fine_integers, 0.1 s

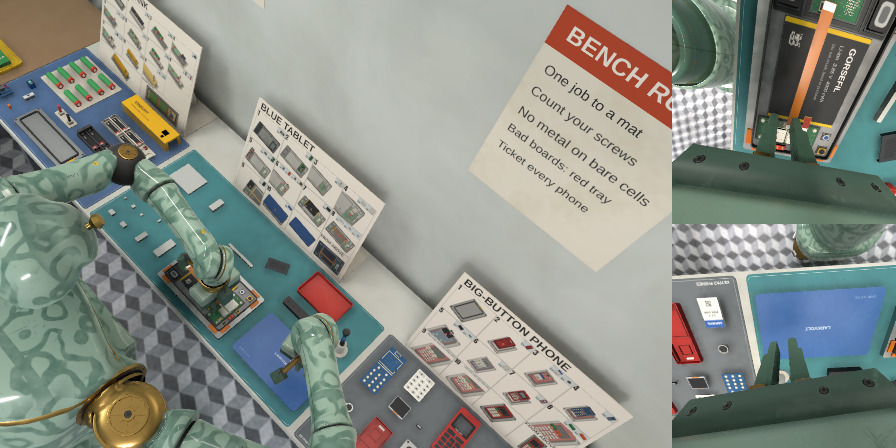R 404 -324 85, 0 0 -100, -16 99 0, 13. L 384 -53 31, 0 0 -100, 100 -1 0, 18. Base. Camera 57 -499 1282, 48 27 -84, 68 -72 15
40429,-32425,8529,2596,-31274,-16,1330,38408,-5317,3099,22342,22071,46,1751,0,0,0

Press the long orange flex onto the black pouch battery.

40414,-32394,8563,2594,-31278,-10,1330,38898,-3137,3432,22346,22082,23,1751,0,-7,-3
